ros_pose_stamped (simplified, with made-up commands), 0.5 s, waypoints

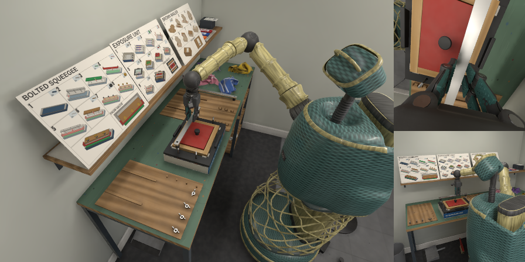R 691 -190 188, 0 0 -100, 96 -27 0, 24. Camera 602 747 937, 5 -74 -68, -100 -8 2
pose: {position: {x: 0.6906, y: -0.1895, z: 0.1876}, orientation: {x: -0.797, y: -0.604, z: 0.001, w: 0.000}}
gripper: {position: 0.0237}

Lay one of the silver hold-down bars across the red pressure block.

pose: {position: {x: 0.6900, y: -0.1886, z: 0.1786}, orientation: {x: -0.797, y: -0.604, z: 0.000, w: 0.002}}
gripper: {position: 0.0002}
